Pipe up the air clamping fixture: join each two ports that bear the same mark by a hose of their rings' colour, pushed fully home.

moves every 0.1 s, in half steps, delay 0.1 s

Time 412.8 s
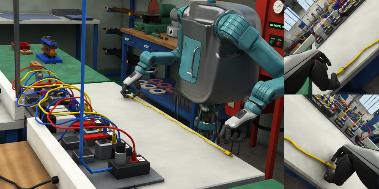C516 R497657775505600502409505459011t518529606i518565607m506544574e569607835 L592646608501600500590499543016t517475606i517431607m506457574e657595672

R520500509
R520500511
R520500509
R520500509
R520500509
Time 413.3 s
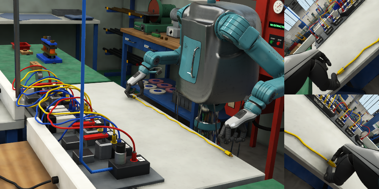C516 R502657777504600502409505459011t518529606i518565607m506544574e574605838 L592646608501600500590499543016t517475606i517431607m506457574e657595672

R518500509
R520500509
R518500509
R511500505
R504498501
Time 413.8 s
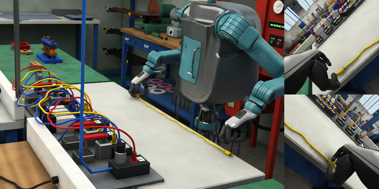C516 R508657780504600502409505459011t518529606i518565607m506544574e579602840 L592646608500600500590499543016t517475606i517431607m506457574e657595672

R493486504500500502500
R485472509499500504500
R486464513499500504500
R492464516499500504500
R494464517499500504500e494474525
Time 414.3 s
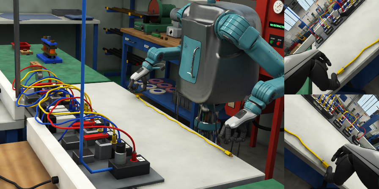C516 R506652781502600501409503459011t518529606i518565607m506544574e578599842 L592646608501600500590499543016t517475606i517431607m506457574e657595672

R492466515499500504500
R495480511
R499492504
hold
hold
